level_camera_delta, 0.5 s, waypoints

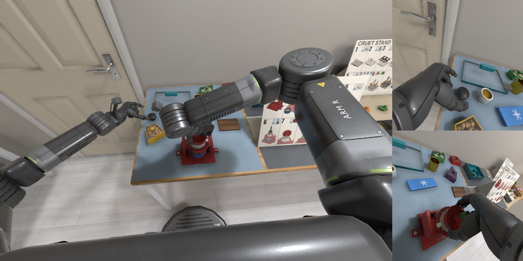R 7 469 319, 0 100 -1, 64 0 77, 63, tips 14 7 124, 24 85 125, 6 85 125, -10 41 57, -22 41 52. L -261 531 507, 67 64 38, 49 0 -87, 52, tips 15 -1 124, 15 -92 126, 6 -44 74, -10 -40 66, -22 -39 60. Base. Head -5 53. Camera 602, 0 81 59, 100 0 0

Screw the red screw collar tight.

R500500499500521500485t503522498i499488499m500488498r500500500l500500500 L500503499500500500500t500500500i500501500m500500500r500500500l500500500
